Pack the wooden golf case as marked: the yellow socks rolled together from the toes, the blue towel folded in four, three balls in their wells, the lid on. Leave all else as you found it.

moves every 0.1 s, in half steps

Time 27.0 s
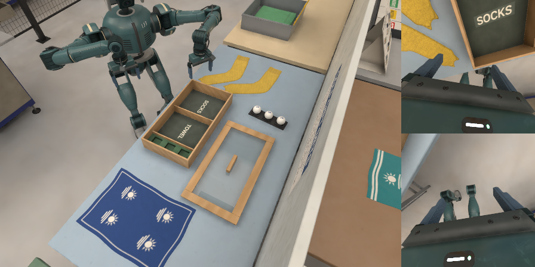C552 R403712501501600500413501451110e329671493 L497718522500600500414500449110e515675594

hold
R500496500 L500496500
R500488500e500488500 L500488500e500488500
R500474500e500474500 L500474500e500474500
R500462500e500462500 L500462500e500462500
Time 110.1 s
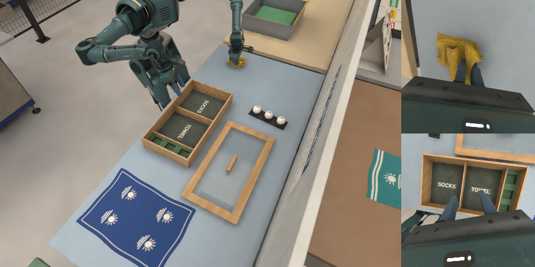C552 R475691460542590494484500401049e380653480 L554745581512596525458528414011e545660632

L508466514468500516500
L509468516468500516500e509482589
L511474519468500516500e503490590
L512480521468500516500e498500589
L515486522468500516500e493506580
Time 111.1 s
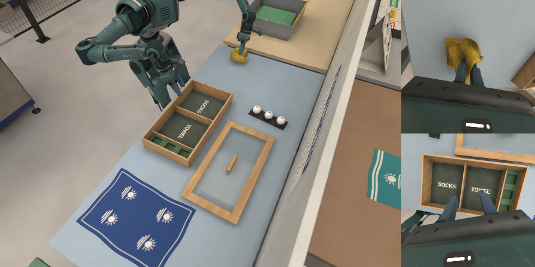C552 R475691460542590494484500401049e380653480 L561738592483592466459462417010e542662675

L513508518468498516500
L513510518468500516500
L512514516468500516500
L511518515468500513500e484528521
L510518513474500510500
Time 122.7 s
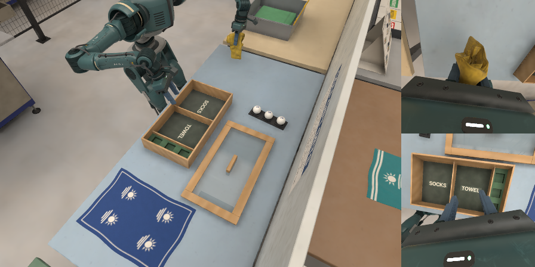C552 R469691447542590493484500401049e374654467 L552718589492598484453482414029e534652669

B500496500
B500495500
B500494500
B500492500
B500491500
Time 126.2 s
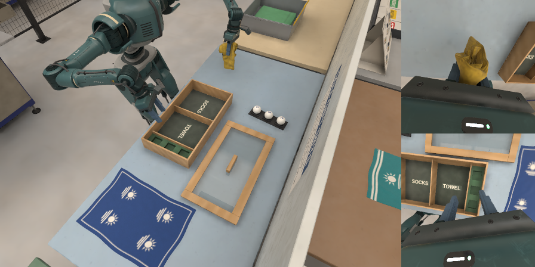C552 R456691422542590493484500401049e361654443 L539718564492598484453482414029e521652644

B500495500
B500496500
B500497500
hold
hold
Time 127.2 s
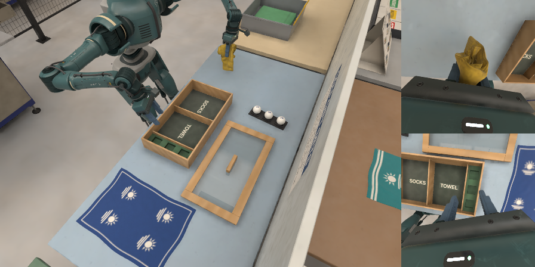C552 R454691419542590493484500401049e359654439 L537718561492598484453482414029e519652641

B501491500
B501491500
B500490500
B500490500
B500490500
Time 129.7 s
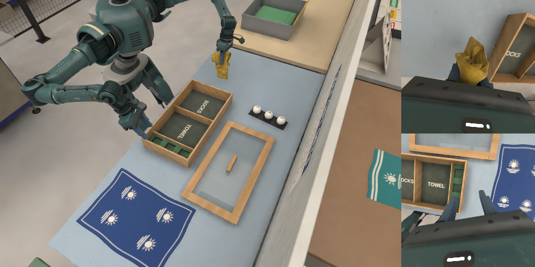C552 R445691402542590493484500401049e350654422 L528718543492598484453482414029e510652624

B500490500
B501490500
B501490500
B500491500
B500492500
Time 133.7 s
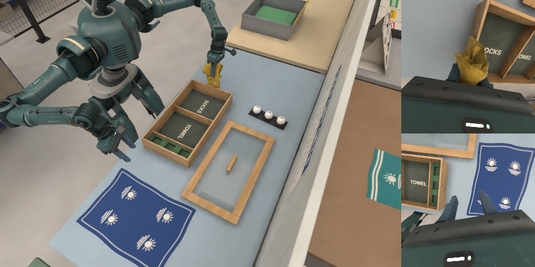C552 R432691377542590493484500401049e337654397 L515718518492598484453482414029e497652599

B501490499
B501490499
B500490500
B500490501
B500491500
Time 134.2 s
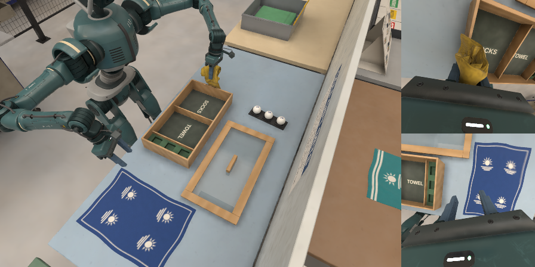C552 R429691372542590493484500401049e334654392 L512718514492598484453482414029e495652594

B500492500
B500493500
B500494500
B500495500
B500497500
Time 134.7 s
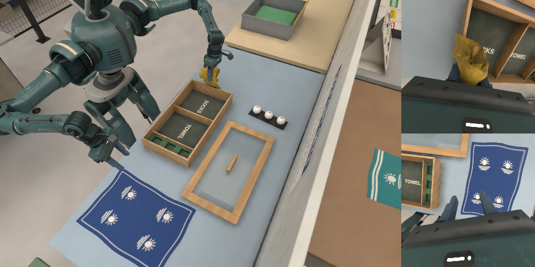C552 R427691369542590493484500401049e332654389 L511718510492598484453482414029e493652590

hold
B500499500
B501498500
B501497500
B500496500
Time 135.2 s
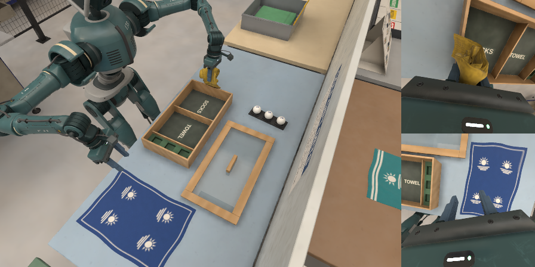C552 R427691368542590493484500401049e332654388 L510718509492598484453482414029e493652589

B500494500
B500493500
B500492500
B500491500
B500490500
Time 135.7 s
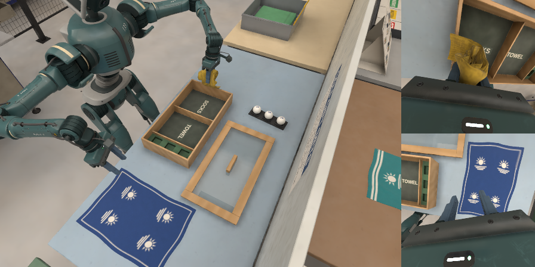C552 R425691364542590493484500401049e330654385 L508718506492598484453482414029e491652586

B500490500
B501490500
B501490500
B500490500
B500490500
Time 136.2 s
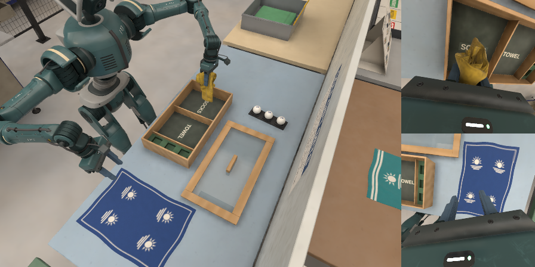C552 R422691359542590493484500401049e327654380 L506718501492598484453482414029e488652581

B500491499
B500493499
B500494500
B500495501
B500496500
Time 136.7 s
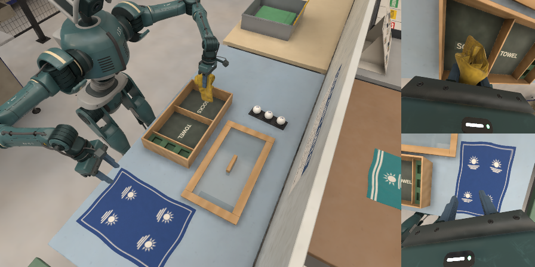C552 R421691356542590493484500401049e326654376 L504718498492598484453482414029e486652577

hold
B501499500
B501497500
B500495500
hold
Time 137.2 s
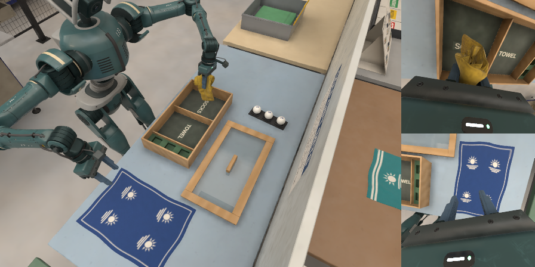C552 R420691354542590493484500401049e325654375 L503718496492598484452482414029e486652576

hold
hold
hold
hold
hold
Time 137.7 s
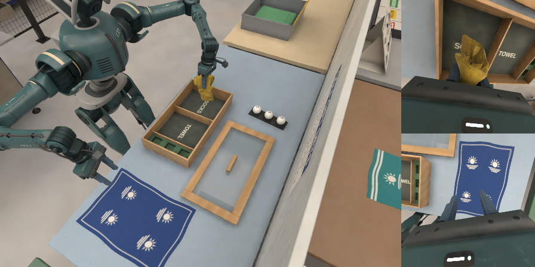C552 R420691354542590493484500401049e325654375 L503718496492598484452482414029e486652576

hold
hold
hold
hold
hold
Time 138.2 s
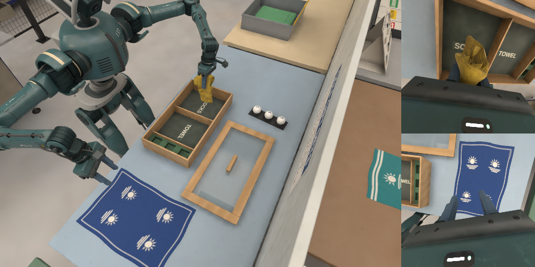C552 R420691355542590493484500401049e325654375 L503718496492598484452482414029e486652576

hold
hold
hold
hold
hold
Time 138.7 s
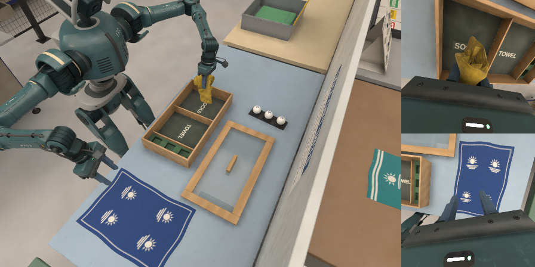C552 R420691355542590493484500401049e325654375 L503718496492598484452482414029e486652576

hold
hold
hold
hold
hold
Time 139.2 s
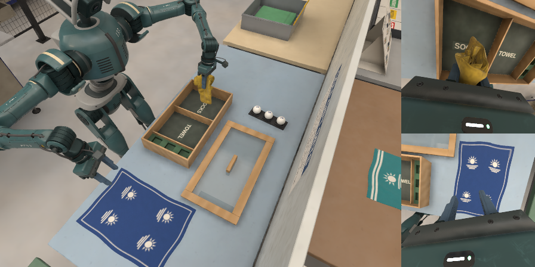C552 R420691355542590493484500401049e325654375 L503718496492598484452482414029e486652576

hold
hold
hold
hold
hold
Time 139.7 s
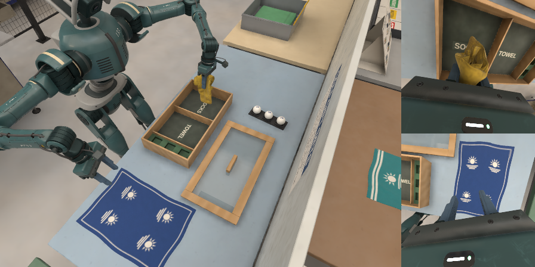C552 R420691355542590493484500401049e325654375 L503718496492598484452482414029e486652576

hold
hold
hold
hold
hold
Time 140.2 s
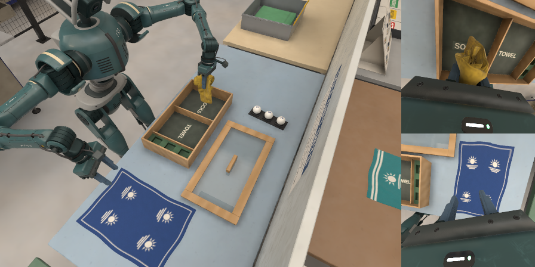C552 R420691355542590493484500401049e325654375 L503718496492598484452482414029e486652576

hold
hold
L504526507
L508554514
L502570508
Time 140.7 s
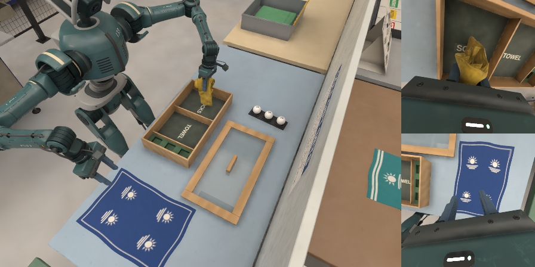C552 R420691355542590493484500401049e325654375 L504725498492598485452483414029e485654576

L496572493
L488570479
L484562472
L484552472e511518466
L484542472e511510466
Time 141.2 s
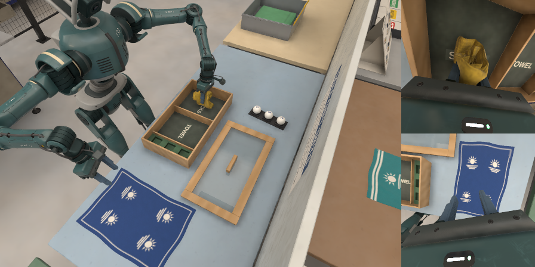C552 R420690355542590493484500401049e325654375 L501742492492598485452483414029e488661569

L485536474e508514470
L487532477500500500540
L493520488500500500540
L498506497500500500540
L501504502500500500536
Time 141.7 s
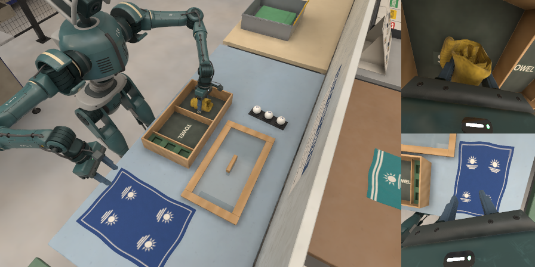C552 R420691354542590493484500401049e325654375 L499747488492599485452483414058e489664564

hold
hold
hold
hold
hold
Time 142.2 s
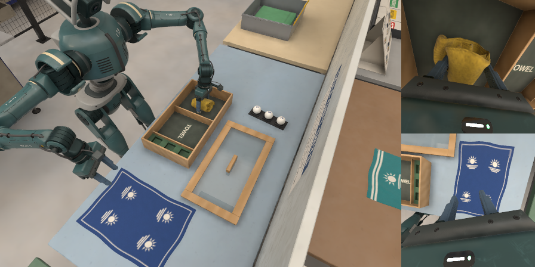C552 R420691354542590493484500401049e325654375 L499747487493599485452483414080e489664564

hold
hold
R506502506499496503500 L502482508
R512506514498490504500 L504452511
R523514528497482506500 L507420512
R532522539496474509500 L506402510
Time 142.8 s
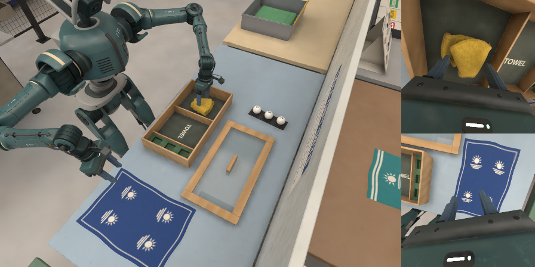C552 R423693359539592496494498400049e327653373 L500734490492599485452483414080e488660568

R539526544495468512500 L503410498500506500500e499460510
R541526548495468512500 L501432486502516499495e503466489
R542528550495468512500 L500460479501526497500
R542526550495466512500 L500480484501534497497
R541524548495466512500 L498490485501538497500
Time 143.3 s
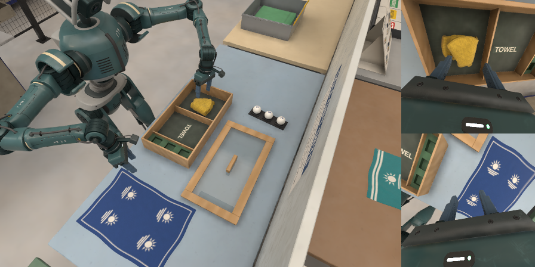C552 R435700372529596502525494403049e342652369 L500721486491599487435484426073e489653566

R539526549495466512497 L497492483501538495497
R539526549495466512497e572492493 L496494481501538495500
R541526548494466510500e574492497 L498494480501538495497
R541526548493466511500e573498500 L497496479500538496500
R541526548494466513500e578500504 L496496477500536496497
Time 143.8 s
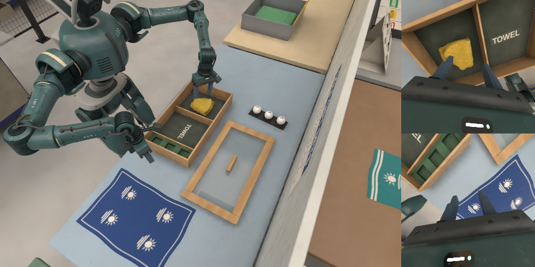C552 R446707385516599503555494417046e361651367 L499719481491599491412488454064e491652560

R541526548495466512500e578500508 L497496474501536495500
R541526548495466512500e576500512 L497498474501538495497
R540526546495468512500 L497500474501538495500
R540524546494468510500 L498498476500536496497
R535522542494470510500 L497498474500536496500
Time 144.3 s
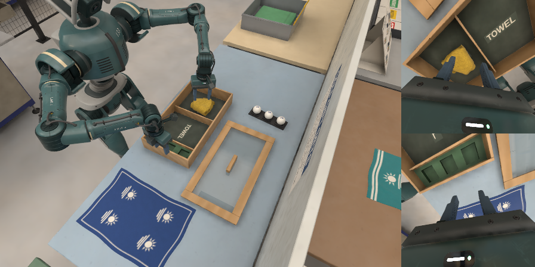C552 R457714398504600502579498438046e383652371 L498719474493600495401493487058e492652551

R532518537496474509500 L495498475501538495497
R523512524497482506500 L495498475502538496500
R512508514499490503500 L497498474502538496497e500494468
R505504504500496500500 L497498474500536496500e499490470
L497498474500536496497
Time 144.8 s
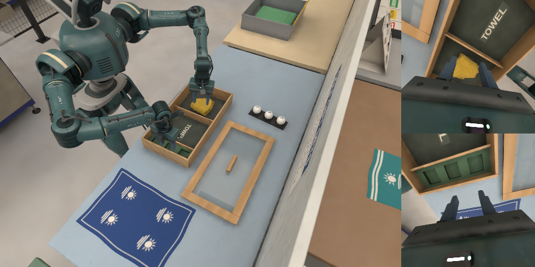C552 R461717403500600500586500448046e392653375 L497718467496600498403497522049e492651543

L497498474500538496500
L497498474501536495500
L497498479501530495500
L497500483501524497497
L499500489499516498500
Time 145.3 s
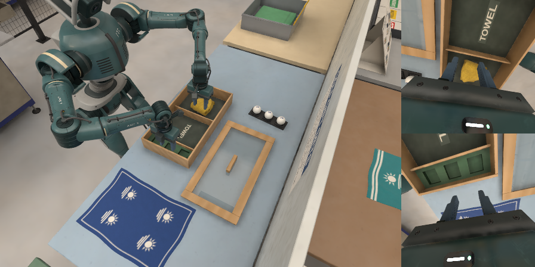C552 R461717403500600500586500448046e392653375 L496718461499600500413500549046e492651536

L499500494499510498500
hold
hold
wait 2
B500497500
B500494500
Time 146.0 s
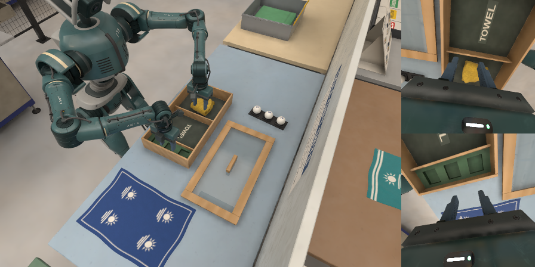C552 R461717402500600500585500448046e392653374 L496718460500600499414500552046e491651535

B500490500
R500500500 B500487500
B501484500
B501482500
B501479500
